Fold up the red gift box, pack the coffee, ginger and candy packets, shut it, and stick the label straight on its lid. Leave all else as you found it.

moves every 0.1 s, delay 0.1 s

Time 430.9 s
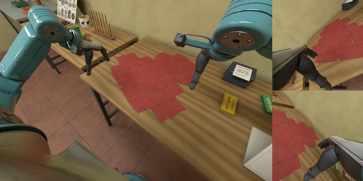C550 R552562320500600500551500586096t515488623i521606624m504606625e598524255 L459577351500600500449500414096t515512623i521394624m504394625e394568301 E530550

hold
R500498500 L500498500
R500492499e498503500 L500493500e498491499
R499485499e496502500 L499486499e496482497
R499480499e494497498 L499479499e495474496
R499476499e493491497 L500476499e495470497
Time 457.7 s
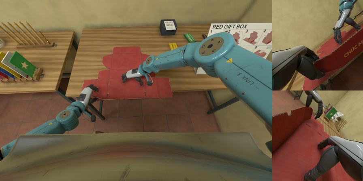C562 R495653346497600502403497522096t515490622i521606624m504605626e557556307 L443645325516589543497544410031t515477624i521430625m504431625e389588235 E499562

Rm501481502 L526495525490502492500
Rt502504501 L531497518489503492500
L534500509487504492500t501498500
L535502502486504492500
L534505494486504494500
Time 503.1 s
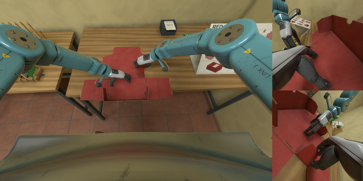C562 R512640369499594533400498501035t515524624i522580626m504568623e565549310 L476653345502600501404502472096t516507622i521394624m504393625e425550307 E499562

Ri499471493m501516506
Ri499469492m501517506 Lm500500501
Ri499468491m501518506
Ri498467491m500520506
Ri498467490
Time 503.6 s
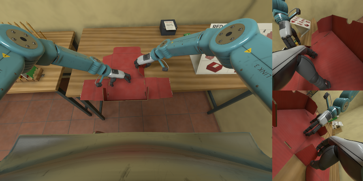C562 R512640369498594534400498501032t515524624i522576626m504565624e565549310 L476653346502600501404502472096t516507622i521394624m504393625e425550307 E499562

Ri498466489m500523506 Lm500501502
Ri498465488m500524506
Ri498465488m500525506
Ri498464487m500527506
Ri499463486m501528506
Ri500463486m501529506
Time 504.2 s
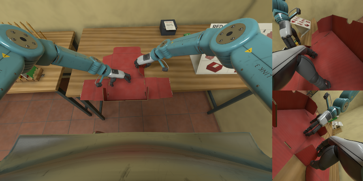C562 R512640369498594534400498501030t515524624i520575626m503564624e565549310 L476653346502600502404502472096t516507622i521394624m504393625e424550307 E499562

Ri500463486m502531506
Rm500532506
Rm500533506 Lm500501502
Rm501534506
Rm502535506
Rm502536506 Lm500502501
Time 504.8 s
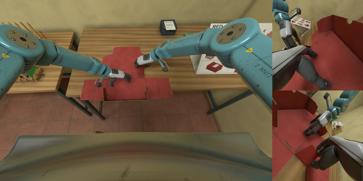C562 R512640369498594534400498501030t515524624i522574626m503563623e566549310 L476653346502600502404502472096t516507622i521394624m504393626e424550307 E499562

Rm503537505
hold
Rm503538505
Rm504539505
Rm505540505
Rm505540504
Rm506541504
Rm506541504
hold
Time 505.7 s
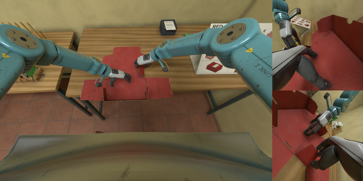C562 R512640369499594534400498501031t515524624i522575626m504565623e565549310 L476653346502600501404502472096t516508622i521394624m504393625e425550307 E499562

Rm507541504
hold
hold
Rm507540504
Lm500503502
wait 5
Rm508540504
hold
hold
hold
Lm500503503
hold
hold
hold
hold
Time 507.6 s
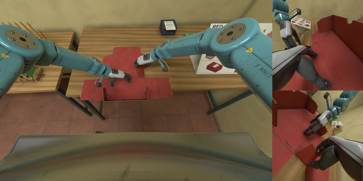C562 R512640369499594534400498501031t515524624i522576626m504565623e565549310 L476653346502600502404503472096t516508622i521394624m504394626e424550307 E499562

Lm499503501
R507510501t500496500i497465487m508544502
R506506501t500495500i497467488m508545502
R504501501
R502497501i502465488
R499493501m508544502
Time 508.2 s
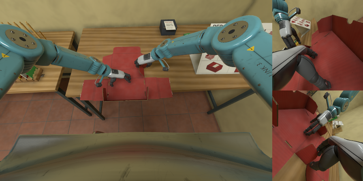C562 R513638369501594534400500502037t515520624i520577626m506566623e565547309 L476653345502600501404503472096t516509622i521394624m504394625e424550306 E499562

R496490500m507544502e502492501
R494488500m507544502
R495490501m504544502 Lm500501502
hold
Rm502544502
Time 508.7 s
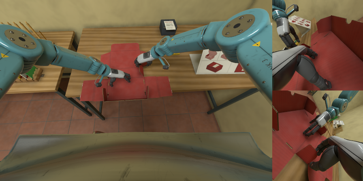C562 R513636368502594533400501502037t515520624i521577626m507566623e566544310 L476653346502600502404503471096t517509622i521394624m503395625e424550306 E499562

Rm501544502
Lm502500502
Rm500545502
hold
Rm499545502 Lt501499500
Rm500545502 Lm502499501
Rm499545502 Lm503499501
hold
Rm498545502
Lt500500501
Rm497545502
Rm497544502 Lm503499502
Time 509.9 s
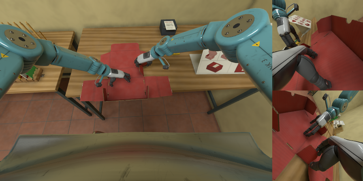C562 R513636368502594533400502501037t515520624i520577626m505566623e566544310 L476653346502600502405502470096t518508623i521394624m504395625e424550306 E499562

Rm496544502 Lt499499500
hold
hold
Lm503498501
hold
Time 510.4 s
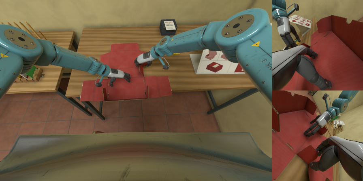C562 R513637368502595533400502501037t515520624i519577626m504566623e566544310 L476653346502600502405502470096t518508622i521394624m504394625e423550306 E499562

hold
Lt498500500
hold
hold
Lm504498501
hold
hold
Lm504497501
Lt497499500
hold
hold
hold
Lm503497501
hold
Lt496500500
hold
hold
Lt496499500
hold
hold
hold
Lt496499500
Ri501465488 Lt495499500
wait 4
Rm496544502
Lt495499500m504497501
hold
hold
Lt494499500
hold
hold
hold
Rm495544502
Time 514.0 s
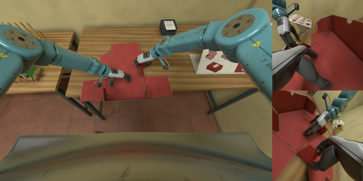C562 R513636368502594533400501502037t515520624i522577626m504566623e566544310 L476653346502600502405502469096t517508622i521394624m504394625e423550306 E499562

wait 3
Lt493499499
hold
Lt493499500
R496494501
R495492501
R494490501m496544502
R493489501
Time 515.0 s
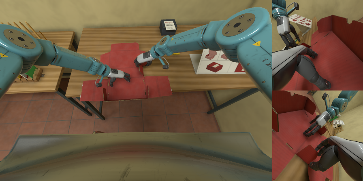C562 R511634368501594533400501501041t515520624i521548617m501602627e566543310 L476653346502600501405502469096t515508622i521394624m505392625e424550306 E499562

R498495501i500504501m501498499e504499500
R499497502i501524509m503474501e505501500
R498497502i501528509m503471500e503500500
R497496502i500518505m502481499 Lt495499500m503500502
R498497501m501491498
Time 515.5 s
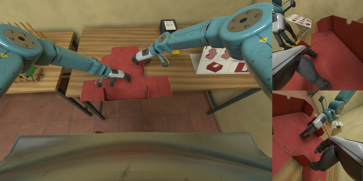C562 R510631368500594533400500501041t515519624i521571625m504578626e567541310 L476653346502600501405502469096t515508623i521394624m504392625e424550307 E499562

Ri500503500 Lt496499500
Ri500501500 Lm503501501
Rm500499500 Lm503501501
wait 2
Lt496499500m503502502
hold
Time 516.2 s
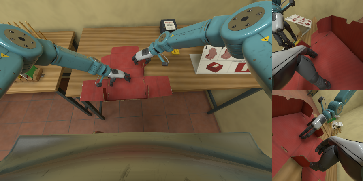C562 R510631368500594533400500501040t515519624i521574625m504574625e567541310 L476653346502600502405502469096t515508623i521394624m504392625e424550306 E499562

R500502502 Lt497499500
Lm502502501
R500501502 Lm502503501
hold
hold
hold
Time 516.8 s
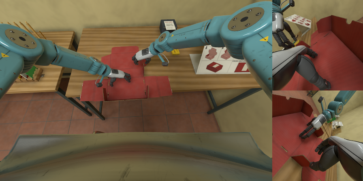C562 R510631368500594533400500501040t515519624i521574625m504574625e567541310 L476653346501600501405502470096t515509622i521394624m504392625e424550307 E499562

Lm503503502
hold
Lt498499500m503504503
hold
hold
hold
Lm502505502
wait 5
Lm503505502
hold
Lm503506502
hold
Lt498498500
hold
hold
hold
Lm502507502
hold
hold
hold
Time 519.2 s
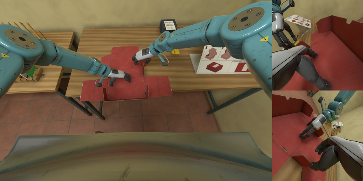C562 R510631368500594533400500501040t515519624i521574625m504574625e567541310 L476653346502600502405502470096t516509622i521394624m504393625e424550306 E499562

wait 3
Lm503508503
Lt499498500
hold
hold
R501502502500499500500t500501500i500499500 Lm502508503
R506507505500492500500t500505500i500495500m500495500
R512513508500487500500e502530495 Lm502509503
R511519507t500505500i500495500m500495500e500532494
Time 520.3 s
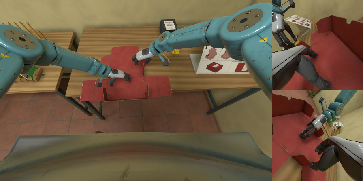C562 R512633370497594533400500491033t515523624i521570626m504571625e567547309 L476653346502600502405503470096t516509622i521394624m504393625e424550306 E499562

R505522504499500500500m500499500e496526494
R498521502500503500500t501511498i500493498m500497499e492521495 Lt498498501
R498519502t500502500i500498500m500499500e491520494
R499512502500501500500t500499500i500501500e494514496 Lm502509502
hold
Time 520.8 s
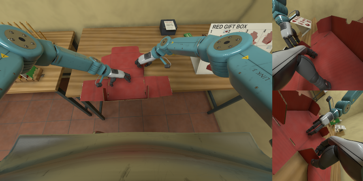C562 R513642371497594533400500491024t515528624i521566625m504568625e564558306 L476653346502600502405503470096t516510622i521394624m504394625e424550306 E499562

R499502501
hold
R500501501
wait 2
Rt500501500i500499500m500499500
Rt500505500i500496500m500495500
hold
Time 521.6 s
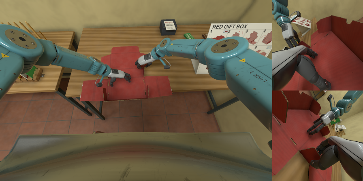C562 R513642371497595533400500492023t515528624i521566625m504566625e564558306 L476653346502600502405502470096t516510622i521394624m504394625e424550306 E499562

Ri500496500m500495500
Rt500504500i500495500m500495500
Rt500504500m500495500
Rt500504500i500495500m500495500
Rt500504500i500495500m500495500
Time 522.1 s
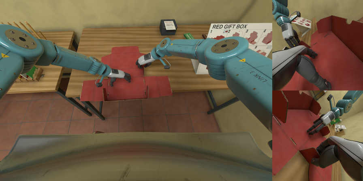C562 R513642371497595533400500492010t515534624i521559625m504558625e564558306 L476653346502600502405502470096t516510622i521394624m504394625e424550306 E499562

Rt500504500i500495500m500495500
Rt500504500i500495500m500495500
Rt500504500i500495500m500495500
Rt500504500i500495500m500496500
Rt500503499i500498499m500499499
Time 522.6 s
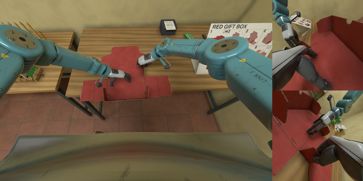C562 R513642371497595533400500492001t515537625i521553626m504553626e564558306 L476653346502600502405502470096t516510622i521394624m504394625e424550306 E499562

Rt501515494i499491496m500496497
Rt503526488i498485492m501492495
Rt504530485i498481490m501489494
Lm503508503
Ri501481491
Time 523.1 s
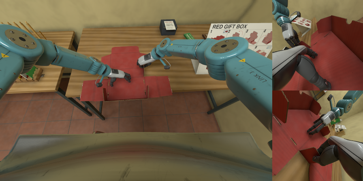C562 R513642371497594533400500492000t516540624i521552625m505552625e564558306 L476653346502600502405502470096t516510622i521394624m504394625e424550306 E499562

hold
Lt498498500
hold
hold
hold
Lm502508502
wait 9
Lm502509502
hold
hold
hold
hold
Lm502509503
hold
hold
hold
hold
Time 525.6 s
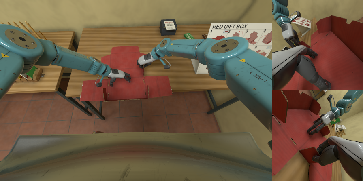C562 R513642371497594533400500492000t516540624i521552625m505552625e564558306 L476653346502600502405503470096t516509622i521394624m504393625e424550306 E499562

hold
hold
hold
hold
hold
Lm503509503
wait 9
Lm502509502
hold
hold
hold
hold
R499496494500502500500
R499491485500504500500
R501490479501503500500
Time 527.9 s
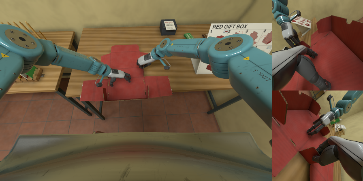C562 R513640367499594534400500495000t516540624i521552625m505552625e569554307 L476653345502600501404502470096t515510622i521394624m505394625e424550306 E499562

R501492477502501500500
R500496475502501500500
R499500474502502501500
R500506474502503501500 Lm499508503
R500512474502503500500 Lm498508503
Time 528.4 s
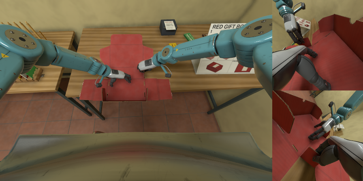C562 R514639357499592540400500499000t514540624i521552625m505552624e578545308 L476653345502600501404503472096t514511622i521394624m508394625e424550306 E499562

R500519474503504500500
R500523475502504499500 Lm497508503
R501522482500502499500 Lt500497500m497508503
Lm496508503
Lt502498501
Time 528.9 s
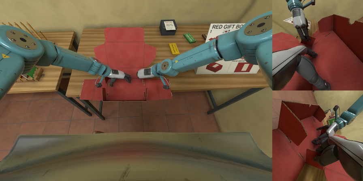C561 R513641349501589546400499504000t512541623i521553625m505552624e578544309 L476653345503600501404503472096t513510622i521394624m507393625e424550307 E499562

R503514500 Lm496509503
Lm495509503
Lt503497501m495508502
hold
Lt504497501
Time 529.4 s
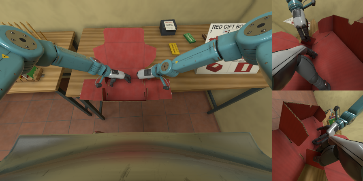C561 R513642349501589546400499504000t513541623i521553625m505552624e578544309 L477653345503600501404503473096t513510622i521394624m505394626e424551307 E499562

Lt505497500m495507502
hold
Lt505498501
Lt506498501
hold
Lm495507502
Lt507497501
Lt507498501
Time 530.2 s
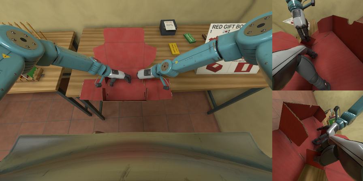C561 R513642349501589546400499504000t513541623i521553625m505552624e578544309 L477653345502600501403503474096t515511622i521394624m505394625e424550307 E499562

Lt508498501
hold
Lm495506502
Lt508498500
hold
Lm494506502
hold
Lt505498501
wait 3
Lm495505503
hold
Lt505498500
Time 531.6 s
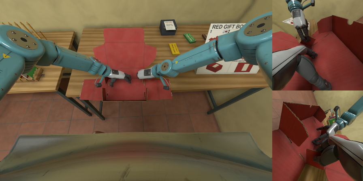C561 R513642349501589546400499504000t513541623i521553625m505552624e578544309 L477653345503600501403503474096t516510622i521394624m504394626e424550307 E499562

Lt504498500
hold
Lm495505502
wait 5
R504513499498502499500 Lm496505501
R504514497498504499500
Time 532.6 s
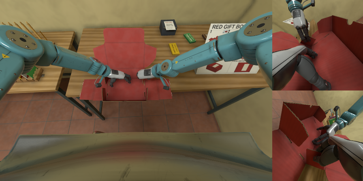C561 R513642349502589546400499505000t513541623i521553625m505552624e578544309 L476653345503600501404503474096t515510622i521394624m504394626e424550307 E499562

R504514495497504499500
R504513495497504500500
R504511498498503500500
hold
hold
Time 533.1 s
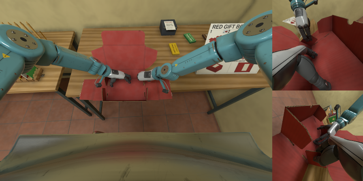C562 R514643346504589545401499511000t513541623i521553625m505553625e578543309 L476653345502600501404502474096t516510622i521394624m504394625e424550307 E499562

R502509501498500499500
Lm495505503
hold
hold
hold
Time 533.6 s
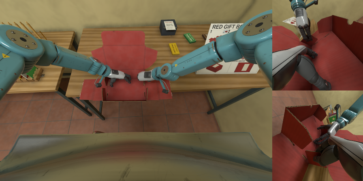C562 R514643346504589545401499511000t513541623i521553625m505553624e578543309 L476653345503600501404503474096t516510622i521394624m504394625e424550307 E499562

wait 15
Lm495505502
hold
hold
hold
hold
hold
hold
hold
Lm495505501
hold
hold
hold
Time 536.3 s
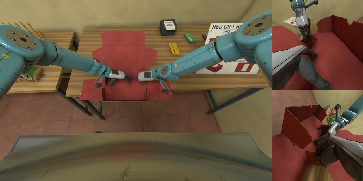C562 R514643346504589545401499511000t513541623i521553625m505553624e577543309 L476653345502600501404502474096t516510622i521394624m504393624e424550307 E499562

hold
Lm496505503
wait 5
Lm495505502
hold
hold
hold
hold
Lm495505503
hold
hold
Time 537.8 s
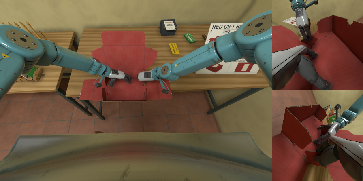C562 R514643346504589545401499511000t513541623i521553625m505553624e577543309 L476653345503600501404503474096t516510622i521394624m504394625e424550307 E499562

hold
hold
Lm495505502
hold
hold
hold
Lm495505501
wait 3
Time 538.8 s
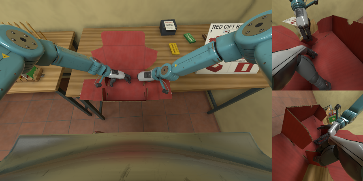C562 R514643346504589545401499511000t513541623i521553625m505553624e577543309 L476653345502600501404502474096t516510622i521394624m504393625e424550307 E499562

hold
hold
hold
hold
hold
hold
Lm494505503
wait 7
Lm495505502
hold
hold
hold
hold
L495497499499497503500
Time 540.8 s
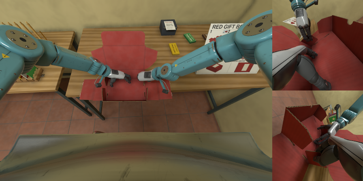C562 R514643346504589545401499511000t513541623i521553625m505553624e577543309 L476653345503600501404503474096t516510622i521394624m504394625e424550307 E499562

L495478497499495501500
L494458498500491497500t499501501m499503500
L490450496501486494500t497503501m504497499
L480450495501478490500t496503501m504496498
L469456493500470487500m504496499
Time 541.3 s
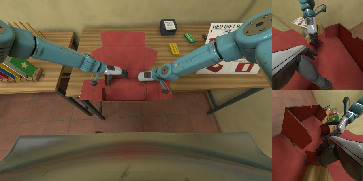C562 R514643346504589545401499510000t513541623i521553625m505553624e577543308 L471633342510599504412511454096t516512623i521394624m502396626e405536301 E499562

L457474488499465486500
L448493482497464486500e434535430
L441504478496463487500e447538423
L439507476496463488500e460529424
L444514474496466489500e473520434
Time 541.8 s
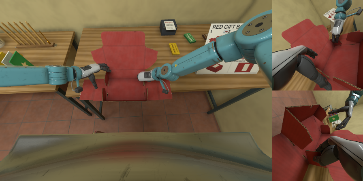C562 R514643346504589545401499511000t513541623i521553625m505553624e578543308 L446627332528595512462523410096t515512623i521394624m504394626e374550267 E499562

L453522473495470490500
L464531473494474491500
L471537473493477492500
L475539474492479492500
L475537475492481492500
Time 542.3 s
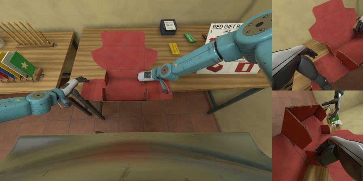C562 R514643346504589545401499511000t513541623i521553625m505553624e578543308 L427642318537592517509514401096t515512623i521394624m504394626e370556249 E499562

L474529477495487490500
L471521478497493488500
L476516481498498489500
L485511488499499493500e500504484
L495508495500500496500e503510485
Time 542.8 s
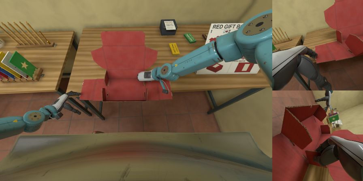C562 R514643346504589545401499511000t513541623i521553625m505553624e578543308 L416652308549585517523506403096t515512623i521394624m504394626e370558240 E499562

L501507499500501497500e506518479
L498507498e509522469
L496506498500500498500e515528462
L495505499501500497500e523533458
L490508496500499498500e529535458
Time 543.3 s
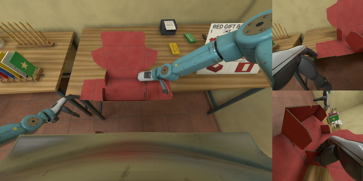C562 R514643346504589545401499511000t513541623i521553625m505553624e578543308 L415655307554582516522505403096t515512623i521394624m504394626e376571224 E499562

L489518495499498500500e532535469
L496524498
L509516502
L515506503e495498510
L511501502e491493509
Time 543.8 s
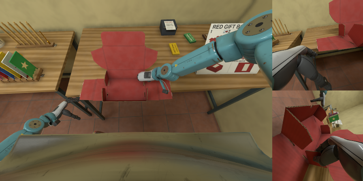C562 R514643346504589545401499511000t513541623i521553625m505553624e577543308 L415663305554582517524504403096t515512623i521394624m504394626e385582218 E499562

L504500501e495496504
Le499499501
hold
hold
hold
